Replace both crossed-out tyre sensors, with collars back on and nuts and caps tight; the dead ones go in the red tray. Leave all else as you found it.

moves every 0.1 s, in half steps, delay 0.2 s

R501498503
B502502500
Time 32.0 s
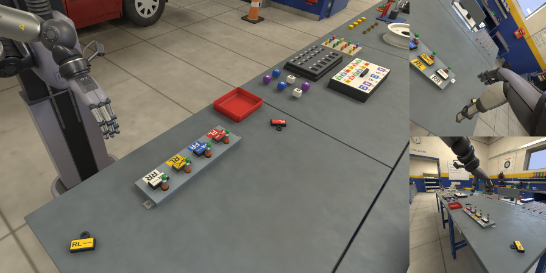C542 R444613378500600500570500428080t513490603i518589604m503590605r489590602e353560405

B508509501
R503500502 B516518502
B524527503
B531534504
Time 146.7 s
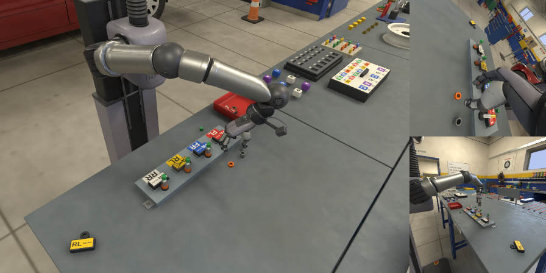C542 R528656398499600500406499467033t513516605i520562605m505562605r491534556e479590416

R499536504500422500500
R499530504501452498500
hold
hold
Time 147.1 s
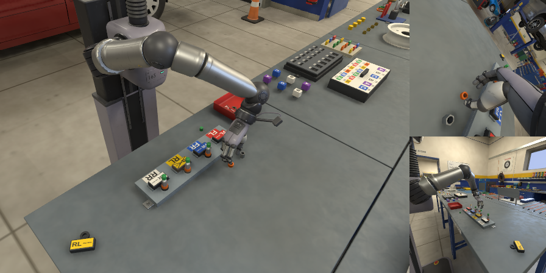C542 R528663399500600500443500418033t513516605i520562605m505562605r491534556e475584414

hold
R499498502500500500500
hold
R497506501
R494518501
R494528501
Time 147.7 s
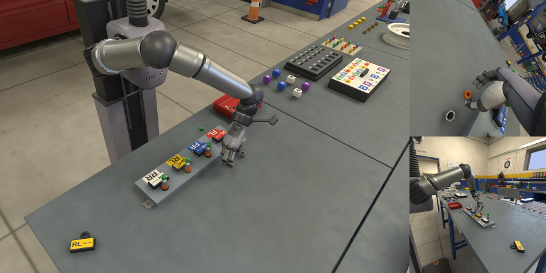C542 R528664399500600500446500416033t513516605i520562605m505562605r491534556e475584414

R496528502
R498520503
R499510502
hold
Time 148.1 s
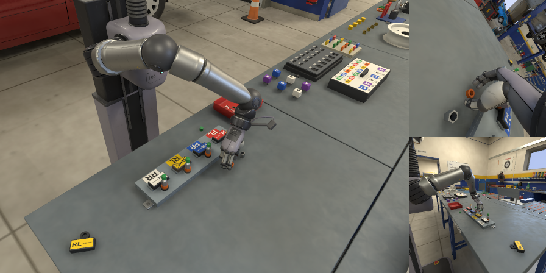C542 R528669399500600500446500416033t513516605i520562605m505562605r491534556e476586413

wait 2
Rt500506500i500496501m500496501
hold
Rt500506500i500495500m500495500
Rt500505500i500493500m500494500
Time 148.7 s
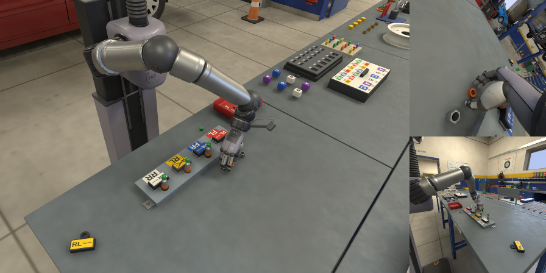C542 R528669399500600500446500416029t513518605i520561606m505561605r491534556e476587413

Rt500505500i500493500m500494500
Rt500505500i500494500m500495500
Rt500505500i500493500m500494500
Rt500505500i500493500m500494500
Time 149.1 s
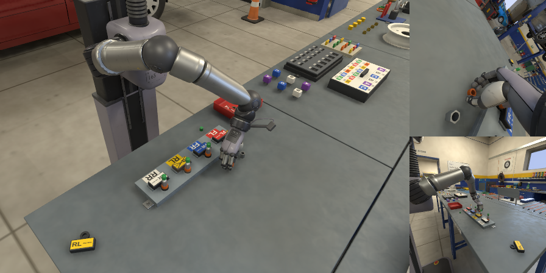C542 R528669399500600500446500416015t513525605i520552606m505553606r491534556e476587413

Rt500502499i500498499m500498499
Rt500507498i499497498m500498498r500500499
Rt501510497i499497498m500498498r500500497
hold
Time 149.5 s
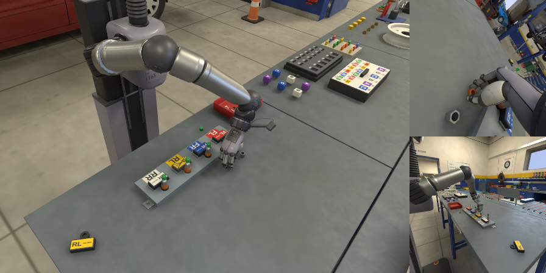C542 R528669399500600500446500416012t513525605i520549606m505551606r491534556e476587413

R499488502i499496499m500496499e500488507
R499468502r500500498
R499446502
R499430502
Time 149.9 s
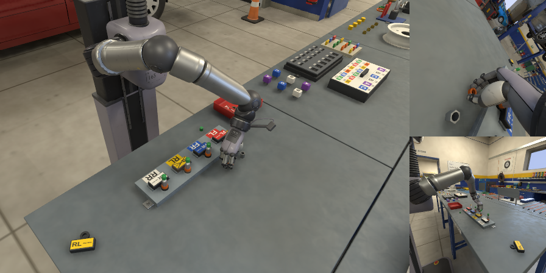C542 R528668398500600500446500416011t513527605i520550606m505551605r491534553e476585414

R499422504r500500498
R499418509
R496422527
R492430555r500501498
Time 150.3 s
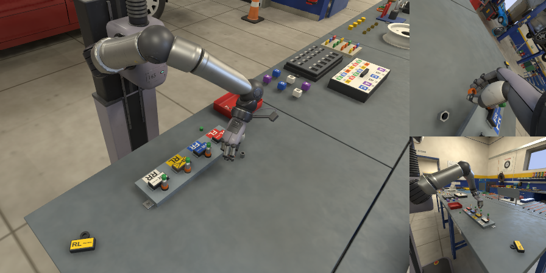C542 R528657399500600500446500416010t513527605i520550606m506551606r491534551e472579415

R488450581
R486476602
R488502596
R489522573
